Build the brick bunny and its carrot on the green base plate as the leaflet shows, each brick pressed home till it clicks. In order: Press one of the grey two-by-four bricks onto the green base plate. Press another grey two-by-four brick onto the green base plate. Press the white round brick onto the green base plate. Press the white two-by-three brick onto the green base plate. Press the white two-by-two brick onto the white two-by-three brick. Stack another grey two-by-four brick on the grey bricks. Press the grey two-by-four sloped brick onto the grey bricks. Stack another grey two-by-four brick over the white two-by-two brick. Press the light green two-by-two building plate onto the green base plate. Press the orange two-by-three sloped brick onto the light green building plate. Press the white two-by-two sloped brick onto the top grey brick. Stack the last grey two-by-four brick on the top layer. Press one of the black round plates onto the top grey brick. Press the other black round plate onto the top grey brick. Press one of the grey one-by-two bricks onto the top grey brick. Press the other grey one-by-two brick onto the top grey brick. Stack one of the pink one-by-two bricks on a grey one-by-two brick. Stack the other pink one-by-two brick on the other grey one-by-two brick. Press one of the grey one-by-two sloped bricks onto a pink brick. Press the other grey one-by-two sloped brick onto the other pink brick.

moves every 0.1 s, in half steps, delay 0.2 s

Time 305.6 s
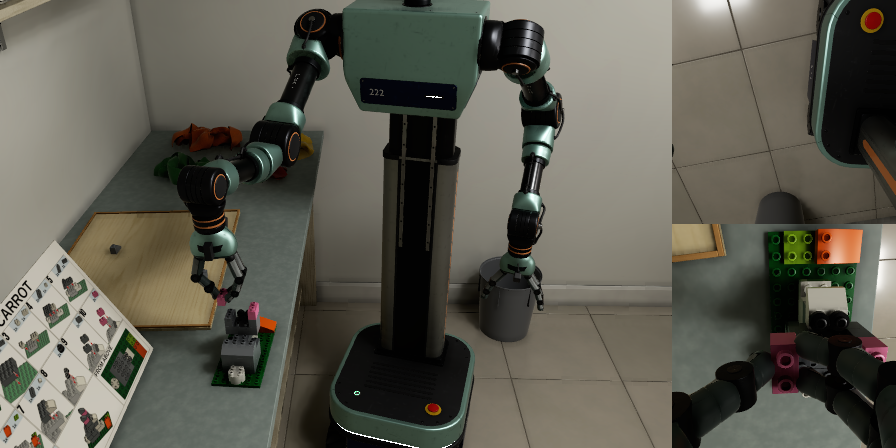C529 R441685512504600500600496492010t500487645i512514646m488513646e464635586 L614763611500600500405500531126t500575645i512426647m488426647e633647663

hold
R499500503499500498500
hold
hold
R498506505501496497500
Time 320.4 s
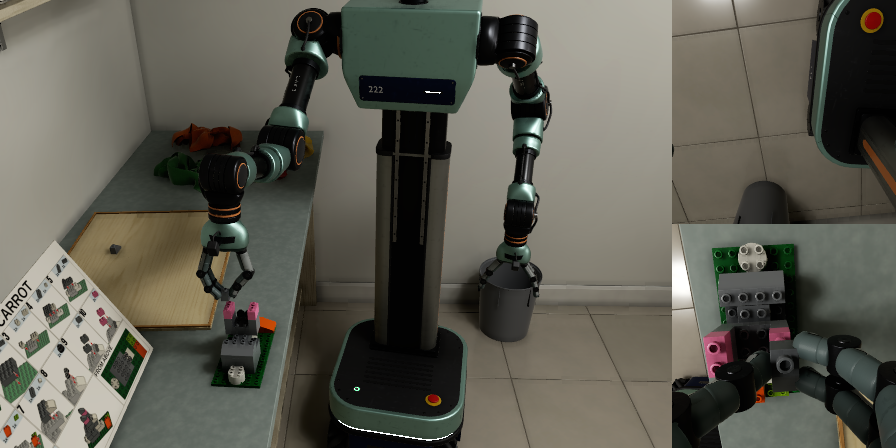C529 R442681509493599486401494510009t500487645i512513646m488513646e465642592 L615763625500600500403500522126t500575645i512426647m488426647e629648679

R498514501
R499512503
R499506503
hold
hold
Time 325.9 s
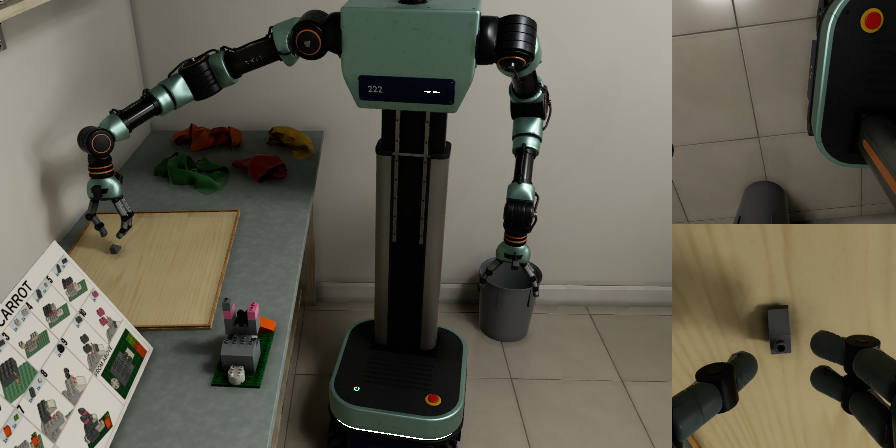C529 R352705611503599485599495487030t500476645i512523646m488523647e410622666 L615763625500600500403500522126t500575645i512426647m488426647e629647679

hold
R500496500
hold
hold
R502500499
R501518497501498502500
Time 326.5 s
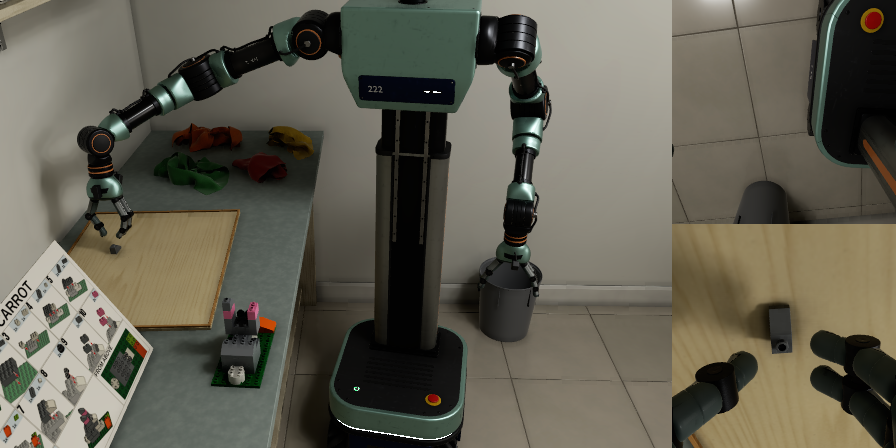C529 R352705611503599485599495487030t500476645i512523646m488523647e410622666 L615763625500600500403500522126t500575645i512426647m488426647e629648679

R501538497
R501544497
R501540497
R502522499
R503504501
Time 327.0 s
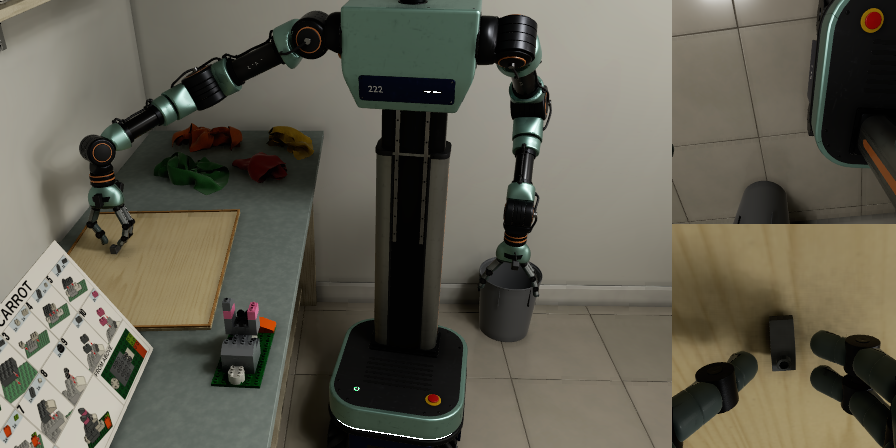C529 R351713611503599486599496488030t500476645i512523646m488523647e413630661 L615763625500600500403500523126t500575645i512426647m488426647e629647679

hold
hold
Rt500503500i500496500m500495500
Rt500504500i500495500
Rt500504500m500494500
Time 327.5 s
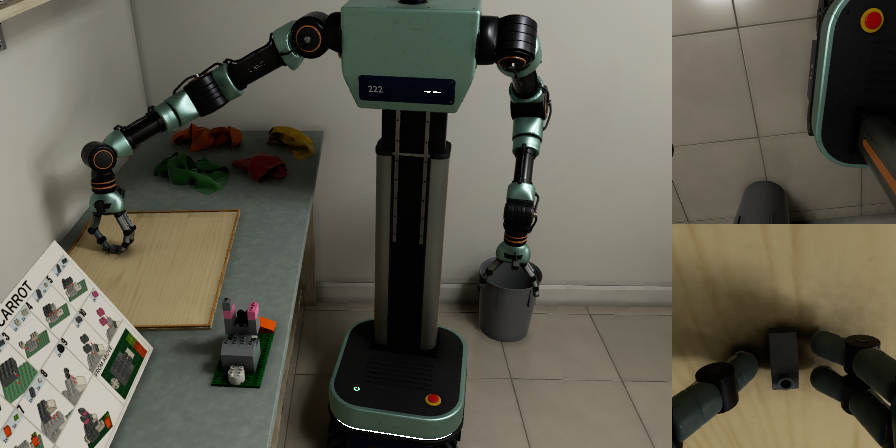C529 R351715611502599486599496488030t500476645i512523646m488523647e413631660 L615763625500600500403500523126t500575645i512426647m488426647e629647679

Rt500504500i500495500m500494500
Rt500504500i500495500m500494500
Rt500504500i500495500m500494500
Rt500504500i500495500m500494500
Rt500504500i500495500m500494499
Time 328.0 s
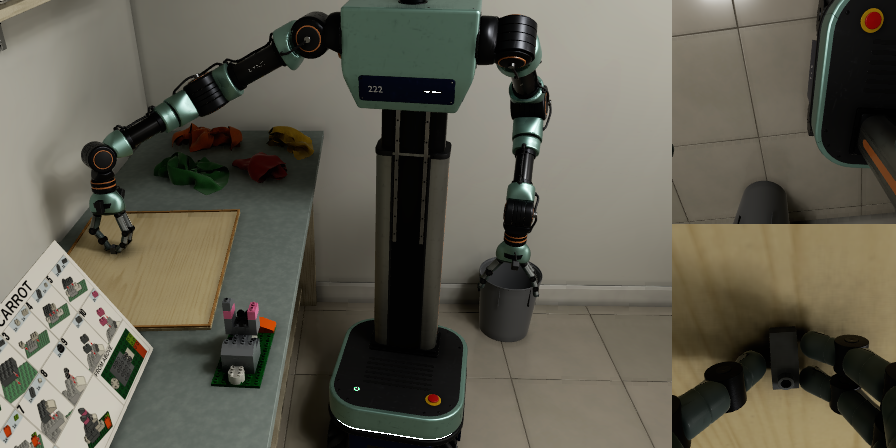C529 R351715611502599486599496488016t500482645i512516647m488514647e413631660 L615763625500600500403500522126t500575645i512426647m488426647e629647679

Rt500501500i500499500m500498499
Rt500510496i500493497m500492496
Rt500520490i500486493m500485492
Rt500526486i500481491m500480490
R502494499
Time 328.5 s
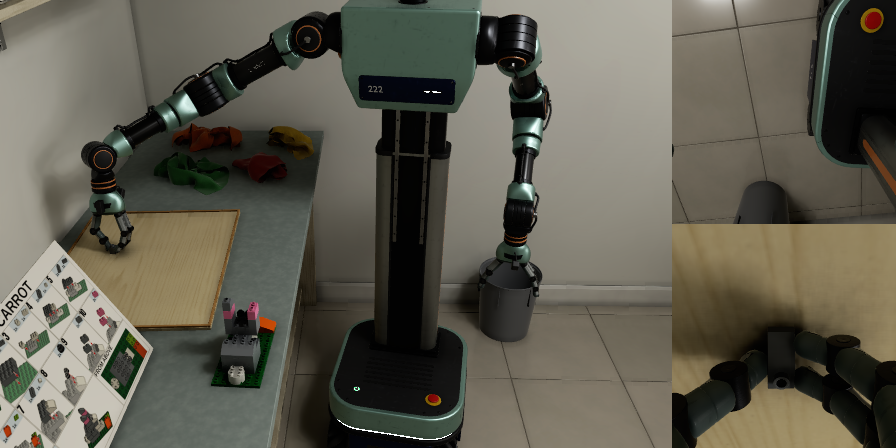C529 R351715611502599486599496488011t500484645i512513647m488511647e413631660 L615763625500600500403500522126t500575645i512426647m488426647e629648679

R505470496m500480491
R511448490
R538450468t500524488
R565464444
R576474431499498498500
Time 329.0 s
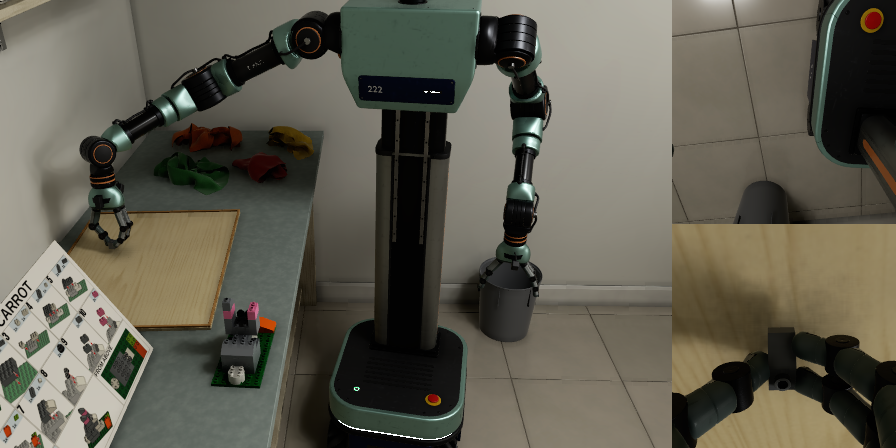C529 R353708609502599486599496487010t500485644i512512646m488511646e411625666 L615763625500600500403500523126t500575645i512426647m488426647e629647679

R574478428
R576480427
R575478430
R577476429500498500500
R577478429
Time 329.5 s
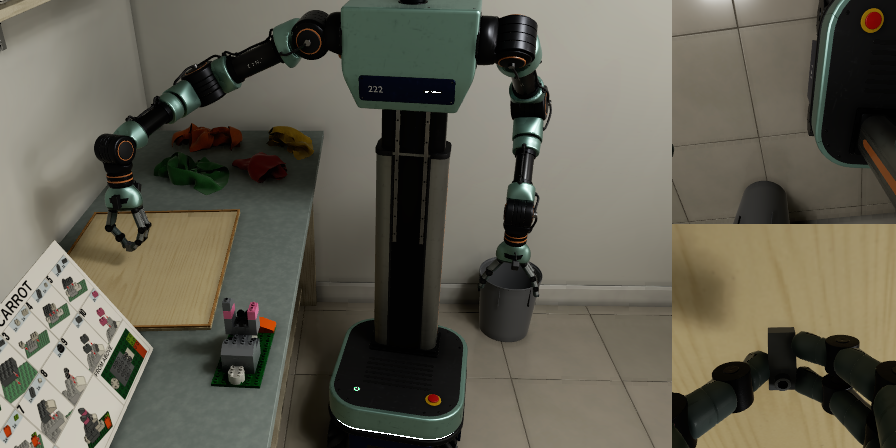C529 R371702591503599486599496488010t500485644i512512646m488511646e412627665 L615763625500600500403500523126t500575645i512426647m488426647e629648679

R577478429
R577478429
R575478430
R576478427499498498500
R577478429
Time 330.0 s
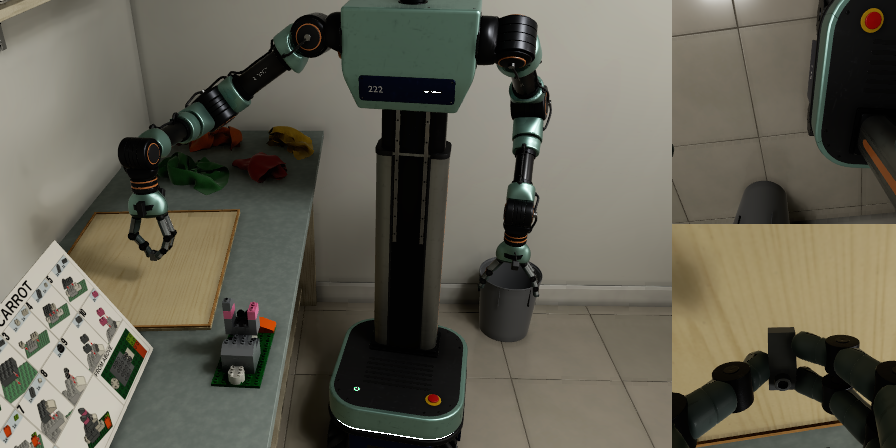C529 R394696569503599486599496489010t500485644i512512646m488511646e422644649 L615763625500600500403500523126t500575645i512426647m488426647e629647679

R579480428
R577480429
R577478429499498503500
R579476428
R579478428
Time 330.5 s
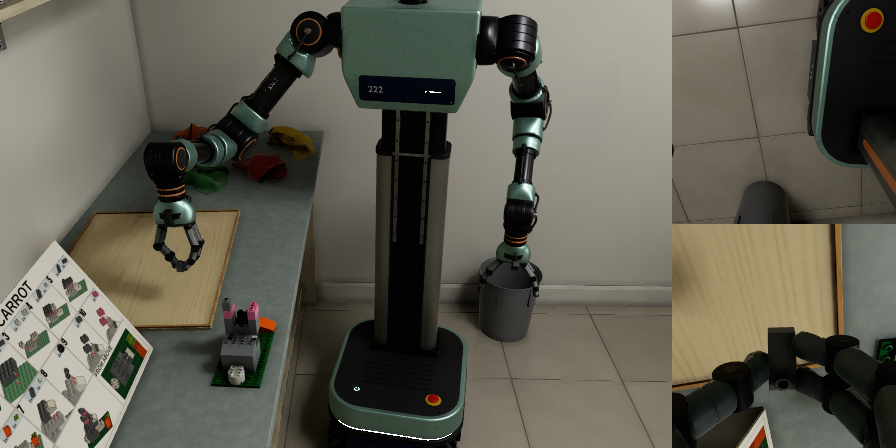C529 R414690549503599486599495490010t500485644i512512646m488511646e438654628 L615763625500600500403500523126t500575645i512426647m488426647e629647679

R574480432
R577478429
R576478431500498500500
R576478431
R576478431
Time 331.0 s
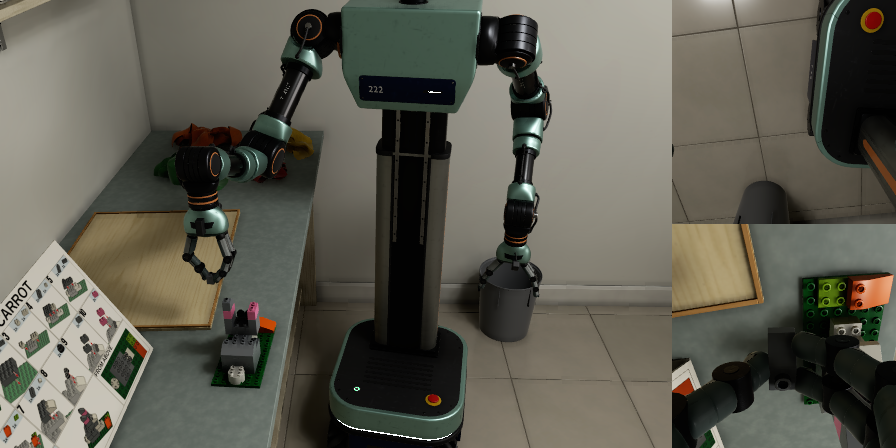C529 R435685528503599486600496491010t500485644i512512646m488511646e456652606 L615763625500600500403500522126t500575645i512426647m488426647e629648679

R571478435
R556482449
R539486465
R521492482
hold
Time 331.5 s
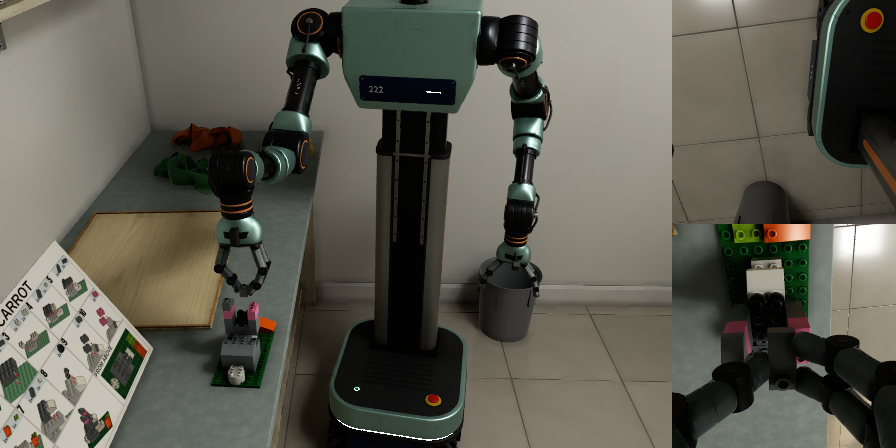C529 R453680511503599486600496492010t500485644i512512646m488511646e469643593 L615763625500600500403500523126t500575645i512426647m488426647e629647679

hold
R499498503
hold
hold
R499498503
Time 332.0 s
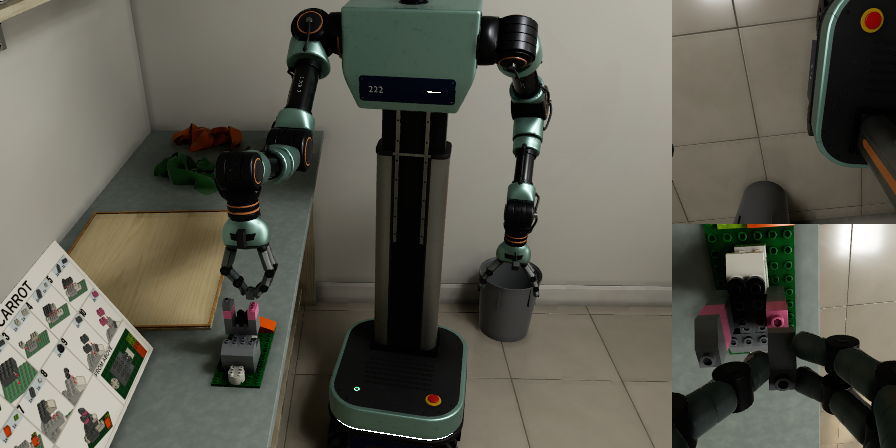C529 R454679509503599486600496492010t500485644i512512646m488511646e470643592 L615763625500600500403500522126t500575645i512426647m488426647e629647679

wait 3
R499508503499494498500
R498518501499488496500
R498520501
R498518501499496498500
R501516502
